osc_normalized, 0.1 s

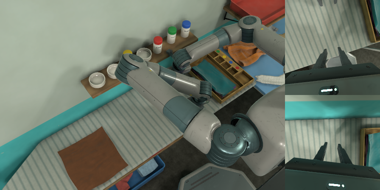R 602 42 78, 20 -4 -98, -8 -100 2, 45. L 408 69 78, 20 -4 -98, -8 -100 2, 46. Base. Camera -119 661 1312, 49 -29 -82, -50 -87 2

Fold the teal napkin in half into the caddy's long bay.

[0.008, 0.008, -0.002, 0.000, 0.000, 0.000, 0.30, 0.006, 0.004, -0.003, 0.013, -0.004, 0.000, 0.28, 0.000, 0.000, 0.000]
